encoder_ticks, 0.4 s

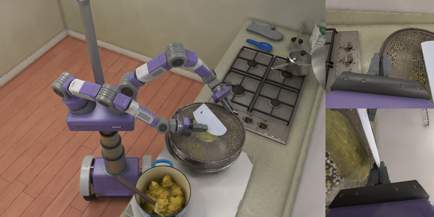R joints -58 85 11 59 121 27 -62, 255 567 240, -5 98 -18, -1 18 98, 6. L joints 79 23 -26 103 99 55 47, 91 730 201, 61 55 -57, 67 -74 0, 11. Torso joints 358. Camera 1221 347 1462, -67 0 -74, 0 100 0
1391,3014,2174,2724,3427,2353,1341,6,2951,2305,1747,3225,3174,2675,2582,11,358

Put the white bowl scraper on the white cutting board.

1410,2894,2165,2860,3436,2275,1361,0,2951,2306,1747,3224,3172,2677,2583,8,358
